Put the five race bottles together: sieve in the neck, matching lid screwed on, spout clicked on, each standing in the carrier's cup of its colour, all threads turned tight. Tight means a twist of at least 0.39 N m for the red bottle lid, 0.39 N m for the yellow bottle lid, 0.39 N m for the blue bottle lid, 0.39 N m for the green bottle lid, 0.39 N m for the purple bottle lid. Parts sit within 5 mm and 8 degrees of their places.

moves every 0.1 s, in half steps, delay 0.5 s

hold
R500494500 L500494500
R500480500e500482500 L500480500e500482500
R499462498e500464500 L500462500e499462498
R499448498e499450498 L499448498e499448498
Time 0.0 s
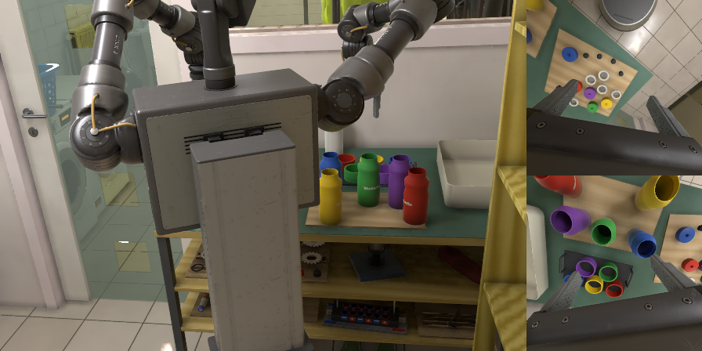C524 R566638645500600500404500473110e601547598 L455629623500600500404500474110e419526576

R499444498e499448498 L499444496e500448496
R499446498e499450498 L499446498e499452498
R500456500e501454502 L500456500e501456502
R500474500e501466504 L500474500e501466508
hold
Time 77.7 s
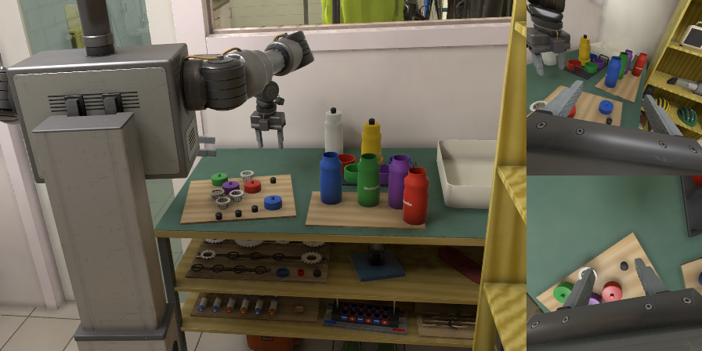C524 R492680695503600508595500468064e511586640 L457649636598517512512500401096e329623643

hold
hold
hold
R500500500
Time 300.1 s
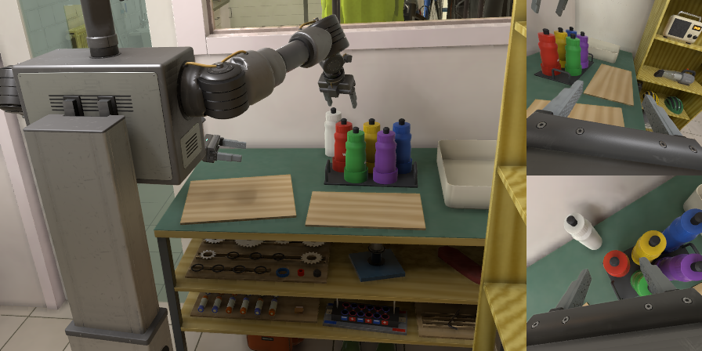C524 R562644703524585547589500454078e539569611 L478658643598517490490500401095e351622656

done
